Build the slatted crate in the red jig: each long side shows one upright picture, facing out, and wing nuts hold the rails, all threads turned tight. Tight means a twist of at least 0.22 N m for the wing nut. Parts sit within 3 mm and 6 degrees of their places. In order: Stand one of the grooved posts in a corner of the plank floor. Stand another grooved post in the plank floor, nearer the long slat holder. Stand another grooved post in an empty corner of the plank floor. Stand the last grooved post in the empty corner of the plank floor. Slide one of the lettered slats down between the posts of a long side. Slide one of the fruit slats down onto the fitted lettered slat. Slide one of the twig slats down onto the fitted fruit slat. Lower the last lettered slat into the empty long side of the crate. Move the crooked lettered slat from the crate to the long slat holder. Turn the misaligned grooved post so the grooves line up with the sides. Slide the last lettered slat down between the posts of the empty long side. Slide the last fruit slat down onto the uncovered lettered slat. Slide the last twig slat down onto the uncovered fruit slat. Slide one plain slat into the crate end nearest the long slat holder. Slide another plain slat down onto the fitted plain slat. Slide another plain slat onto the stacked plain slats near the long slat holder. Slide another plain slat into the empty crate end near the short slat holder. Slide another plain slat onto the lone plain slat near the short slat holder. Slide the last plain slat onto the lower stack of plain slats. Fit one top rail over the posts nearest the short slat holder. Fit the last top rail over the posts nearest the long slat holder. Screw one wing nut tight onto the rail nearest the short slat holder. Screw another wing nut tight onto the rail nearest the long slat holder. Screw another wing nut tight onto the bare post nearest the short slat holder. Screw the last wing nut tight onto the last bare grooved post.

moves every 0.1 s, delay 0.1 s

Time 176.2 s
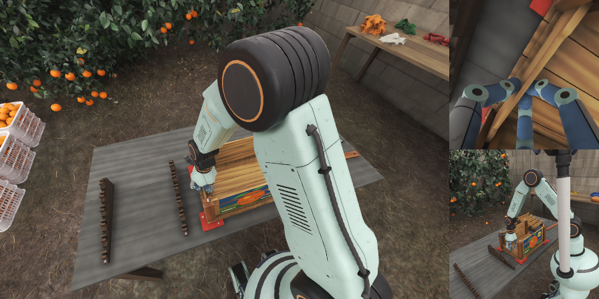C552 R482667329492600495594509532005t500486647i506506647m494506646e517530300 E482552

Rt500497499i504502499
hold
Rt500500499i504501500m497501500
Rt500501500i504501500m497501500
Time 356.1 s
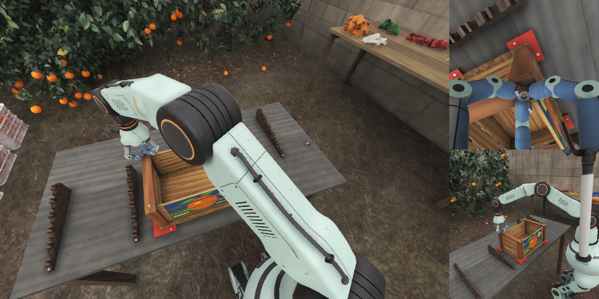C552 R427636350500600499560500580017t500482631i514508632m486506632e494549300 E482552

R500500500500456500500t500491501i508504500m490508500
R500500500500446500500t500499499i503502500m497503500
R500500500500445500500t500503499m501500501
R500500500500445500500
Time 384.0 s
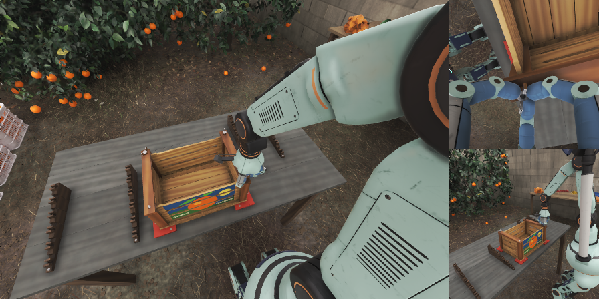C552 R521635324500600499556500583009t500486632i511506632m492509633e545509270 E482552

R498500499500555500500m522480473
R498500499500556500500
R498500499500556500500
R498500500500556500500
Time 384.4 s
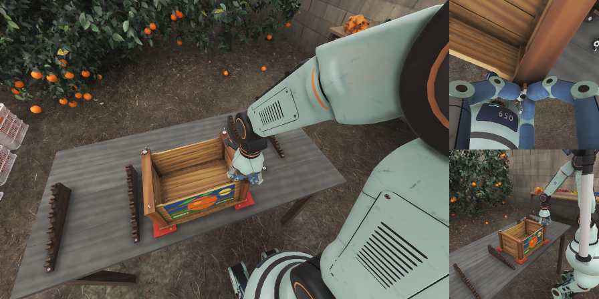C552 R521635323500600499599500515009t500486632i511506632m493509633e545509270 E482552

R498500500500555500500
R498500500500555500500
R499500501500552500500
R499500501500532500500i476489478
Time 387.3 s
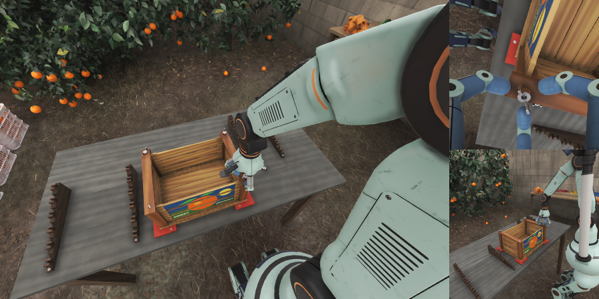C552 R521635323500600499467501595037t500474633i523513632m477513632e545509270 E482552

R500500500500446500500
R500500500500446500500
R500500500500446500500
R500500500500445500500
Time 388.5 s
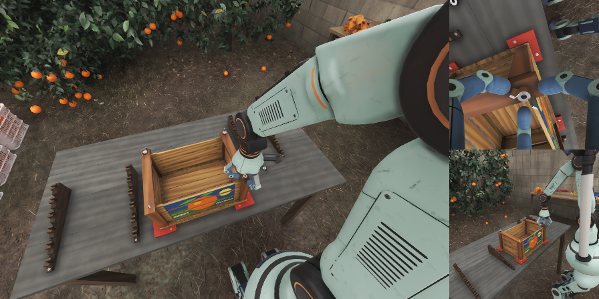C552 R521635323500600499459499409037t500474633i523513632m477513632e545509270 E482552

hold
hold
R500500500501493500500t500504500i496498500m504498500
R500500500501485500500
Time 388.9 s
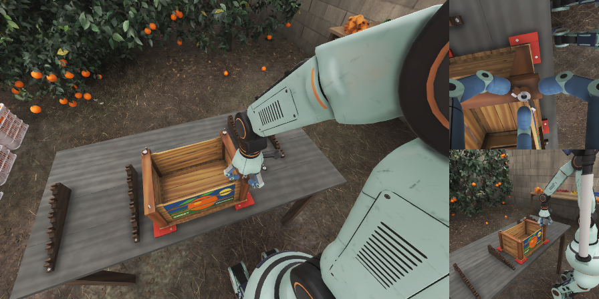C552 R521635323500600499463499407037t500474633i523513632m477513632e545509270 E482552

R500500500500482500500t500504500m504498500
R500500500500482500500t500503500i496498500m504498500
R500500500500489500500t500503499i496498500m504498500
Rt500503499i496498500m504497500
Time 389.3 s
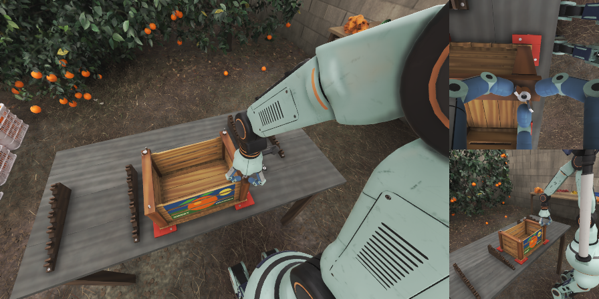C552 R521635323500600499489499401027t500479633i519511632m482511632e545509270 E482552

Rt500503500i496498500m504497500
R500500500500504500500t500503500i496498500m504497500
R500500500500524500500t500503500i496498500m504498500
R501500500500545500500t500504500i496498500m504498500
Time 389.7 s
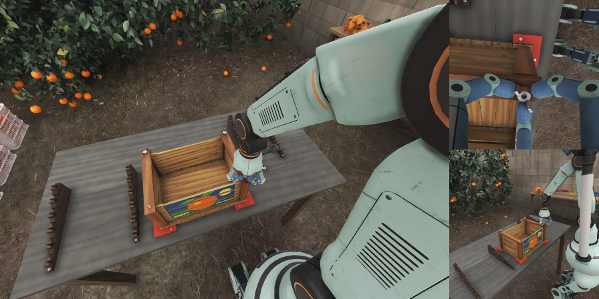C552 R521635323500600499488499401019t500482632i515509632m485508633e545509270 E482552

R501500500500555500500t500504500i496497500m504498500
R501500499500557500500t500505500i501500500m501500500
R500500499500558500500t500505500i501500500
R500501499500558500500t500506499m500500499
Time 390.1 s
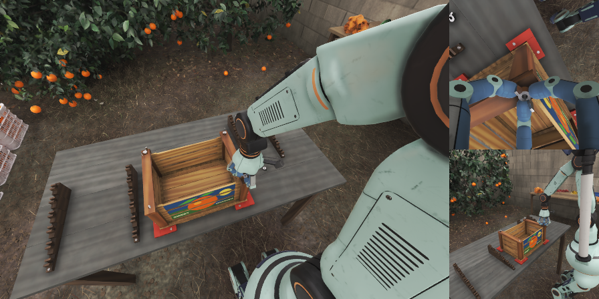C552 R521635324500600499417500445014t500484634i513508633m488507633e545509270 E482552

R500501499500557500500t500506499
R500501499500557500500t500506499
R499500499500557500500t500506499
R499500499500558500500t500502498
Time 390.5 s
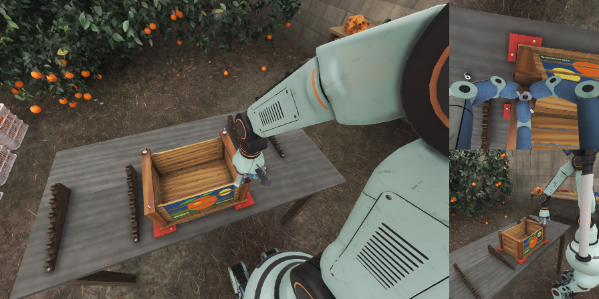C552 R521635324500600499404501527013t500488634i514508633m487507633e545509270 E482552

R498501500500558501500t500509493i489493492m511494492
R498501500500558501500t500516486i480488483m520489483
R499500500500557500500t500521482i476486476m525486476
R499499501500558500500t500520483i477487477m524487477
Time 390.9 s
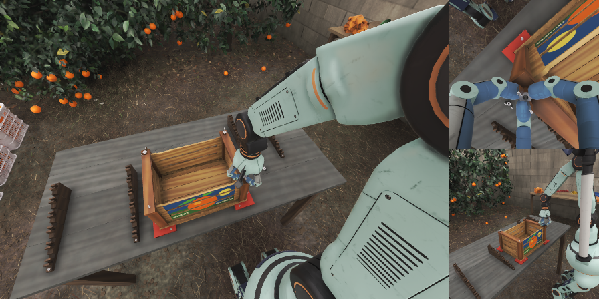C552 R521635323500600499457501590009t500489633i512507632m489506632e545509270 E482552

R499499501500558500500t500519484
R499499501500557500500
R500499501500557500500
R500499501500558500500
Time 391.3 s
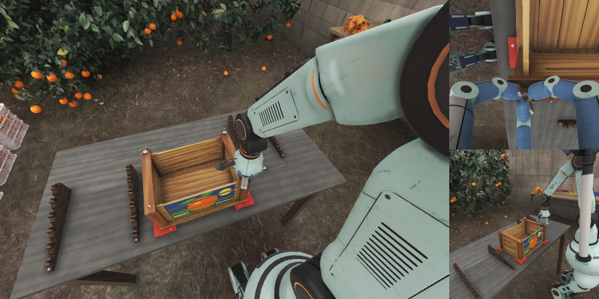C552 R521635323500600499540501591009t500489633i512507632m489506632e545509270 E482552

R500499501500558500500
R500499501500558500500
R501499501500557500500
R501499501500557500500
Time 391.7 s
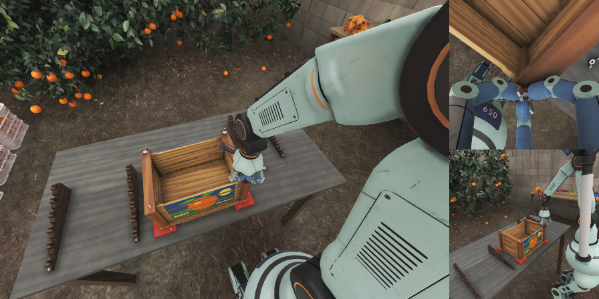C552 R521635323500600499596500528009t500489633i512507632m489506632e545509270 E482552

R501499500500557500500
R501499500500558500500
R501499500500558500500
R501499499500553500500
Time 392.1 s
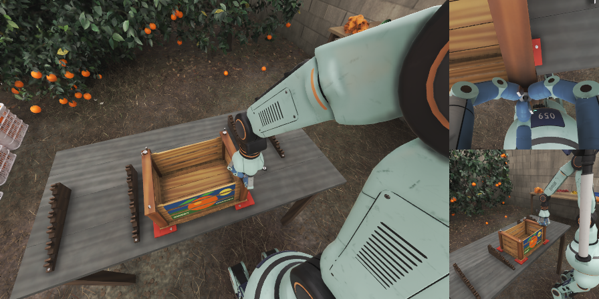C552 R521635323500600499584500446009t500489633i512507632m489506632e545509270 E482552

R501499499500533500500
R501499499500512500500
R501499499500502500500
hold
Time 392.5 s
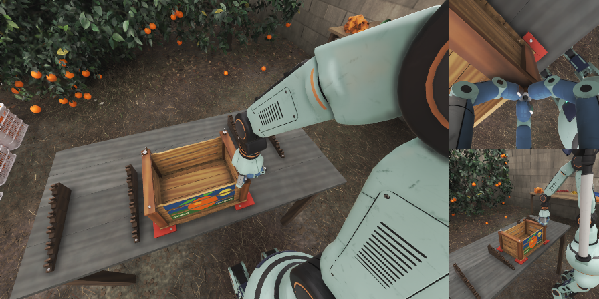C552 R521635324500600499556500417009t500489633i512507632m489506632e545509270 E482552

Rt500515488i481490484m519490483
Rt500505496i493496495m507496495
R501499499500500500500t500499500i501500500m499500500
Rt500497500i503502500m497502500
Rt500495500i504503500m496503500
Rt500484500i512508500m488508500
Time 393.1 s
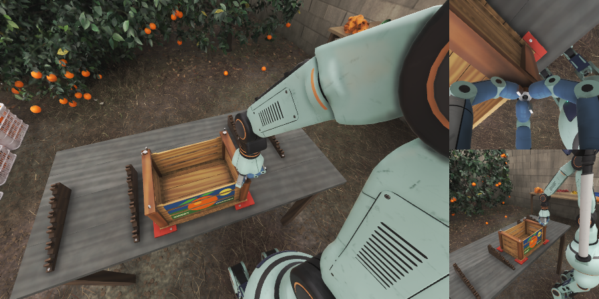C552 R521635324500600499555500417013t500487633i514507632m487506632e545509270 E482552

R501500500500496500500t500483500i510506500m487509500
R500500500500477500500t500488499i506503500m490507500
R500500500500457500500t500498499m497502500
R500500500500448500500t500503499m501499500
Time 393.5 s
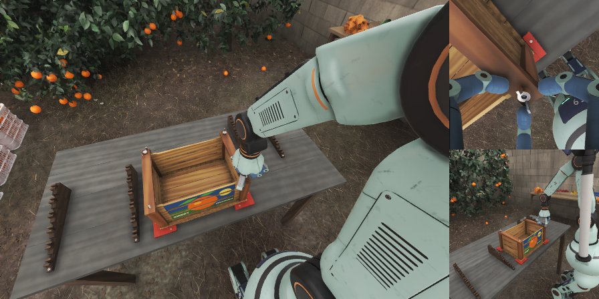C552 R521635323500600499567500426040t500471633i523514632m476514632e545509270 E482552

R500500500500445500500t500503500
R500500500500445500500m502499501
R500500500500446500500
R500500500500446500500
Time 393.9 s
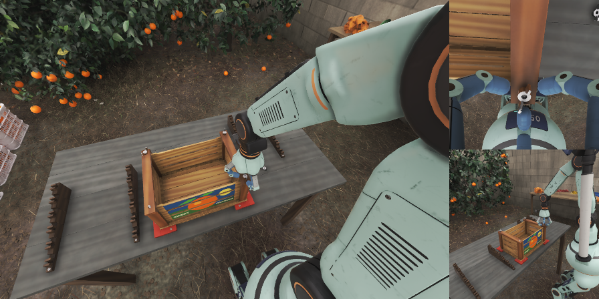C552 R521635323500600499600500506037t500473633i523513632m477513632e545509270 E482552

R500500500500445500500
R500500500500445500500
R500500500500445500500
R500500500500446500500
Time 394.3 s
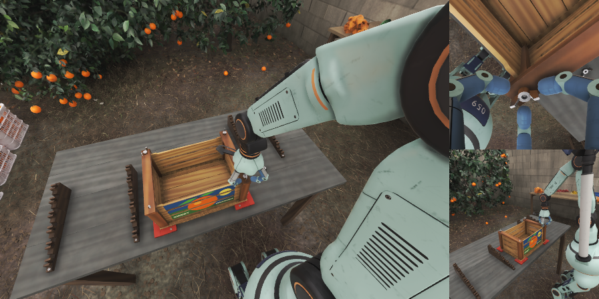C552 R521635323500600499571500570037t500473633i523513632m477513633e545509270 E482552

R500500500500446500500
R500500500500445500500
R500500500500446500500
R500500500500445500500
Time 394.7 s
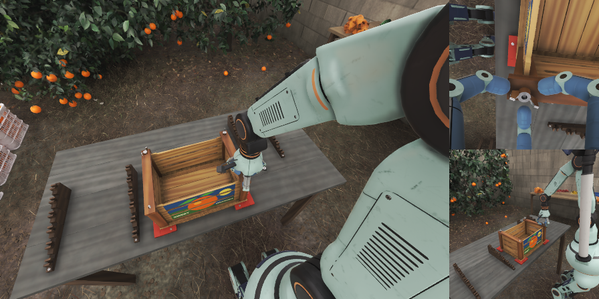C552 R521635323500600499487501599037t500473633i523513632m477513633e545509270 E482552

R500500500500446500500
R500500500500446499500
R500500500500445499500
R500500500500445500500
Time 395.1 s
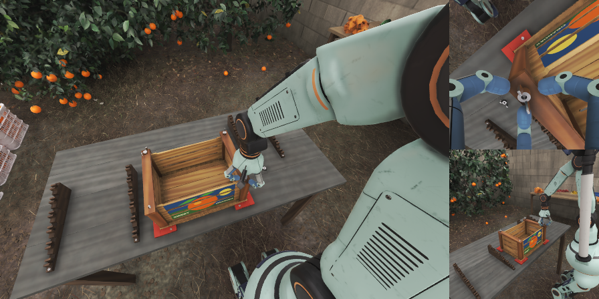C552 R521635323500600499426500567037t500473633i523513632m477513633e545509270 E482552

R500500500500446500500
R500500500500446500500
R500500500500445500500
R500500500500446500500
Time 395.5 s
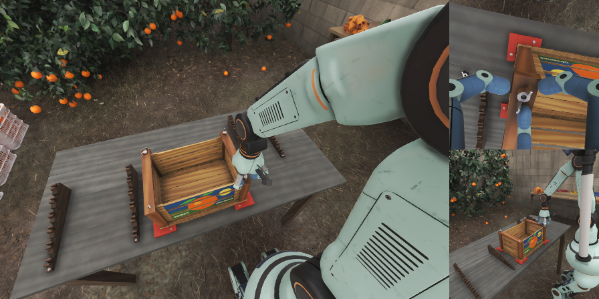C552 R521635323500600499400500491037t500473633i523513632m477513633e545509270 E482552

R500500500500446500500
R500500500500446500500
R500500500500449500500
R500500500500468500500
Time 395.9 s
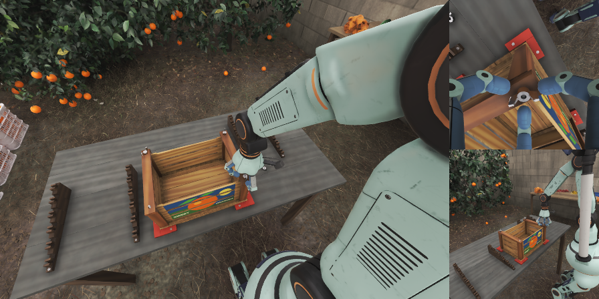C552 R521635323500600499446499416037t500473633i523513632m477513633e545509270 E482552

hold
R500500500500498500500
hold
hold
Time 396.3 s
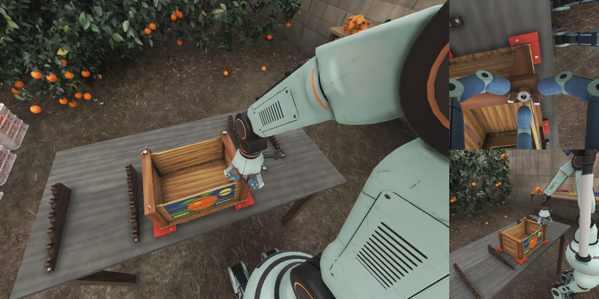C552 R521635323500600499463499407037t500473633i523513632m477513633e545509270 E482552

R500500500500503500500t500504500i496498501m505497500
R500500500500507500500
R500500500500508500500t500504500
R500500500500507500500t500504500i495497500m505497500
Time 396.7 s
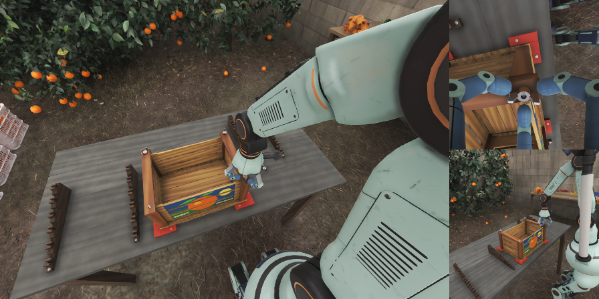C552 R521635323500600499458499409031t500476633i521512633m480512633e545509270 E482552

Ri495497500m505497500
Rt500503500i495497500m505497500
Rt500504500i495497500m505497500
R500500500500504500500t500504500i497499500m505497500
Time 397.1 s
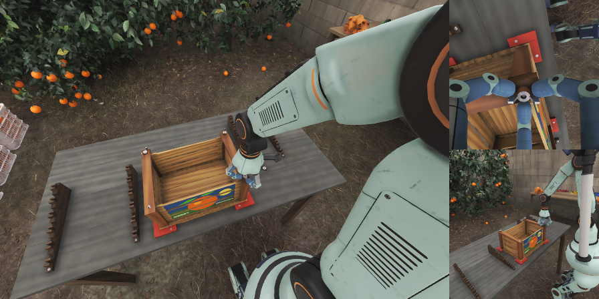C552 R521635323500600499453499412020t500480633i515509633m486508633e545509270 E482552

R500500500500525500500t500504500i500500499m505497500
R500500500500546500500t500505500m500500499
R500500500500555500500t500505500
R500500500500557500500t500500499i498501499m502498498
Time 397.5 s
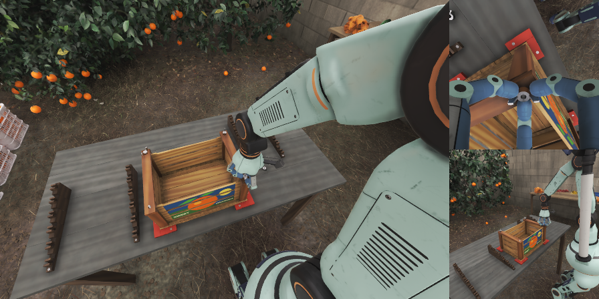C552 R521635323500600499419499442015t500485633i516507633m488508634e545509270 E482552

R500500500500558500500t500506495i488495493m513492492
R499500500500558500500t500513489i479490483m522487482
R500500500500558500500t500518486i473487476m526485474
R500500500500558500500i476490479
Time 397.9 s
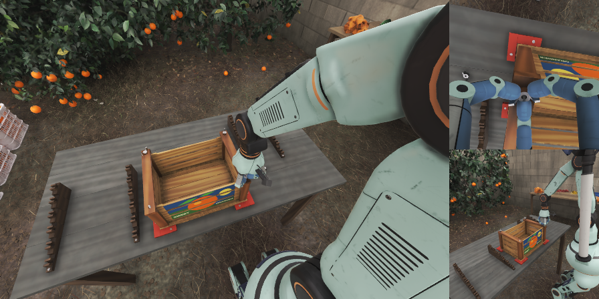C552 R521635323500600500401500514011t500487632i513504631m489506633e545509270 E482552

R500499499500558500500t500517487m526485475
R499499500500558500500i476491479
R499499500499558500500i475491478m525484474
R499500500500557501500
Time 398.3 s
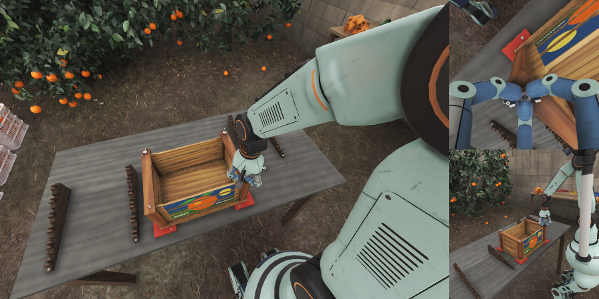C552 R521635323500600500447500585009t500488631i513504632m490507633e545509270 E482552

R499500500500558500500
R499500500500558500500
R499500500500558501500
R499500500500558501500
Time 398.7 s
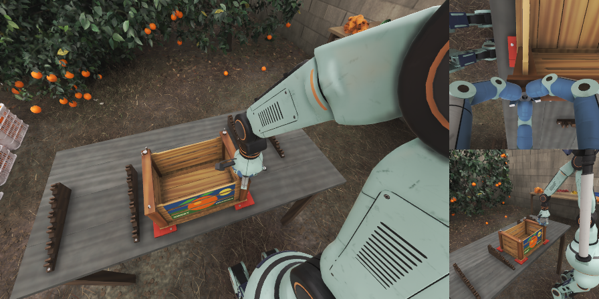C552 R521635323501600499540500592009t500488631i513504632m490507633e545509270 E482552

R500500501500558500500
R500500501500558500500i475492478m525483474
R500500500500558500500
R500500500500557501500
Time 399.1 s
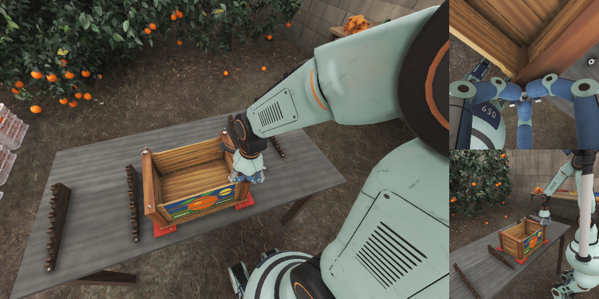C552 R521635323501600499596500529009t500488631i513504632m490507633e545509270 E482552

R500500500500558500500
R500500500501558500500i474493478
R500500500501557500500
R501500500500554500500
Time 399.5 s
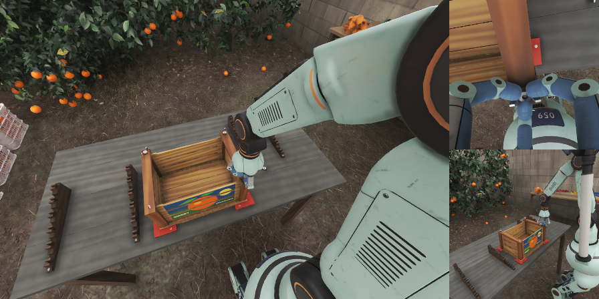C552 R521635323500600499585499447009t500488631i513504632m490507633e545509270 E482552

R501500500500534500500
R500500500500512500500
Rt500515488i476495480m523484477
Rt500512491i479497484m519486482
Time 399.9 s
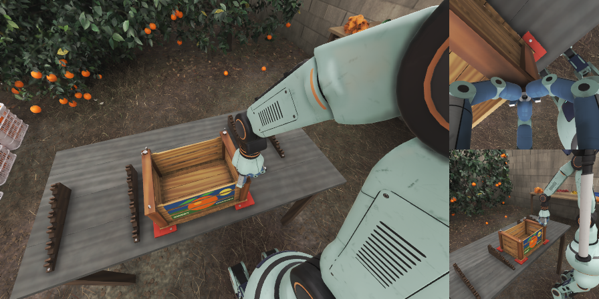C552 R521636324500600499556499417009t500488631i513504632m490507633e545509271 E482552

R500500499501500500500t500509494i486495490m515489488
Rt500503498i494499497m506496497
Rt500499500i501500500m500501500
R500500500t500497500i502502500m497502500
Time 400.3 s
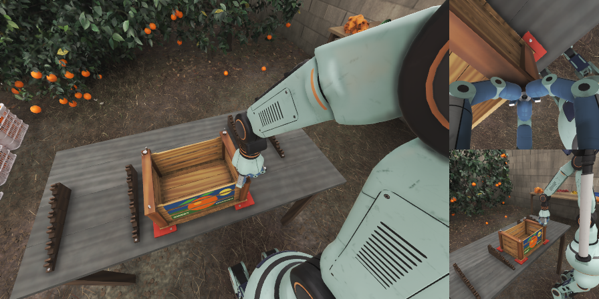C552 R521635323500600499556499417010t500487632i513504632m490506633e545509270 E482552

Rt500495500i504503500m496503500
Rt500486501i511509500m487507499
R500500500500496500500t500488501i512511500
R500500500500478500500t500492500i511511499m492504499
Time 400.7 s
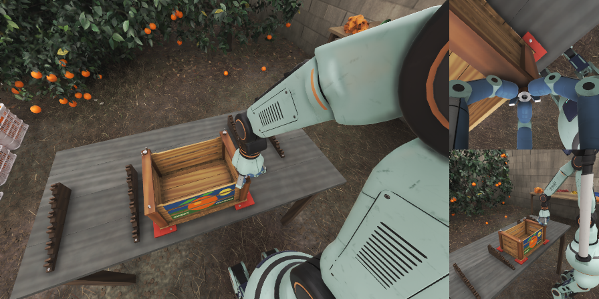C552 R521635323500600499556499417021t500481632i517506632m485510633e545509270 E482552

R500500500500457500500i502504500m497501500
R500500500500448500500i498500500
R500500500500446500500i497498501
R500500500500445500500
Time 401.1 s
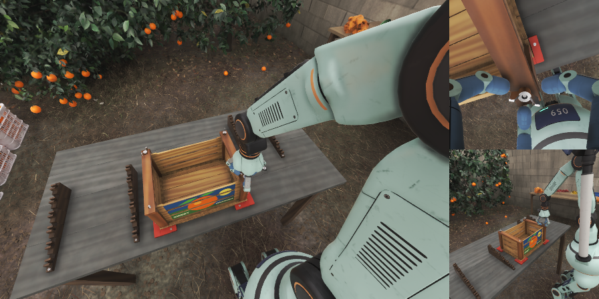C552 R521635323500600499590500456039t500473632i525515632m477513633e545509270 E482552

R500500500500446500500
R500500500500445500500
R500500500500445500500i499500500
R500500500500446500500
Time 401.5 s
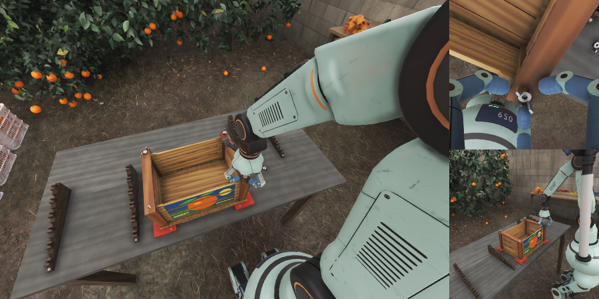C552 R521635323500600499593500536038t500473632i524514633m477513633e545509270 E482552

R500500500500446500500
R500500500500446500500
R500500500500446500500
R500500500500446500500
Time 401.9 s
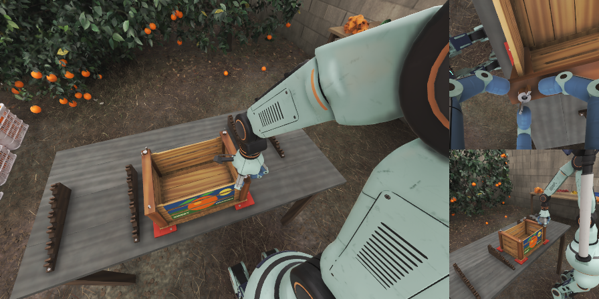C552 R521635323500600500537500593037t500473632i523514633m477513633e545509270 E482552

R501500500500446500500
R501500500500446499500
R500500500500445499500
R499500500500445500500
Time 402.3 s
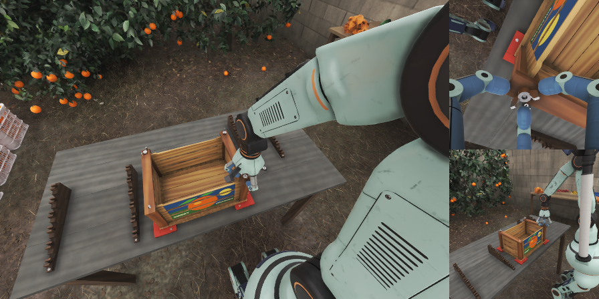C552 R521635323500600500449500586037t500473632i523514633m477513633e545509270 E482552

R500500500500446500500
R500500500500446500500
R500500500500445500500
R500500500500446499500
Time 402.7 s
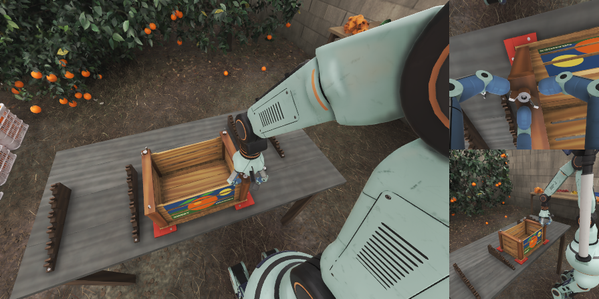C552 R521635323500600500402500522037t500473632i523514633m477513633e545509270 E482552

R500500500500446499500
R500500500500446500500
R500500500500445500500
R500500500500446500500
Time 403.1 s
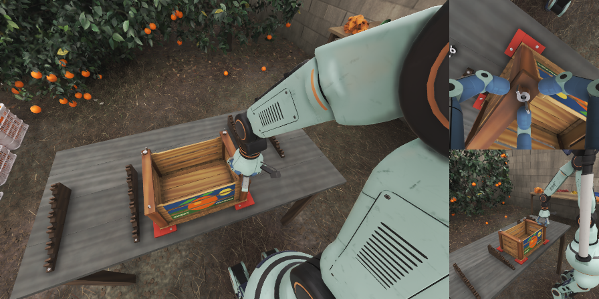C552 R521635323500600499417500444037t500473632i523514633m477513633e545509270 E482552

R500500500500450500500
R500500500500468500500
hold
hold
